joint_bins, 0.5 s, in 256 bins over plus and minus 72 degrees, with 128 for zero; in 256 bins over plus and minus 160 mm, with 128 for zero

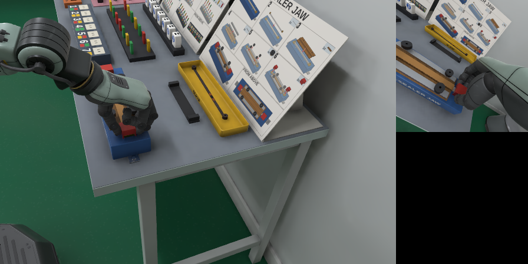R joints 27 1 96 15 -62 -21, 548 -162 867, 1 5 -100, 99 -14 0, 25, tips 19 33 148, 31 77 150, 8 77 150, -14 52 68. Torso joints 789. Base. Camera 375 -690 1361, 42 61 -68, 86 -51 7

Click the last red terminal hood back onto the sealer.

128 128 127 128 129 128 71 125 98 137 130 144 133 129 145 133 128 128 128 128 128 128 128
